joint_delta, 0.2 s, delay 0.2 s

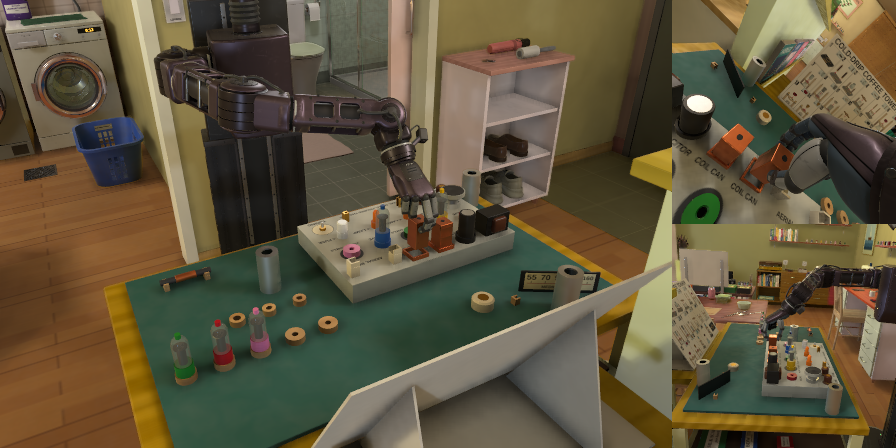R joints 91 -15 -99 68 57 -72 79, 520 228 127, 0 0 -100, 98 20 0, 25, tips 12 21 104, 20 59 105, 5 59 105, -8 35 47, -18 35 43. Torso joints 629. Base. Camera 1367 -146 640, -85 21 -49, 27 96 -4

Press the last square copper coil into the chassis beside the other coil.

R489503503503486499501485t501512497i499495499m500494498r500500500l500500500 T499 B500500500
